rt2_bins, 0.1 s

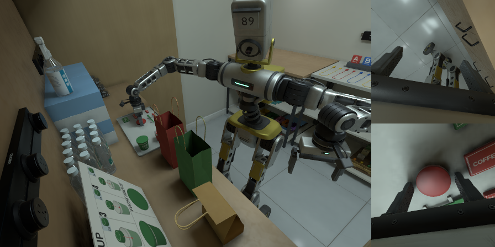R 411 -520 917, 0 0 -100, -42 -91 0, 78. L 291 395 1072, 0 0 -100, 50 -87 0, 110. Base. Camera 818 458 1574, -50 -65 -57, -74 66 -9

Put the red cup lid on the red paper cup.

0 128 128 128 128 128 128 123 128 128 128 128 128 128 0 128 128 128
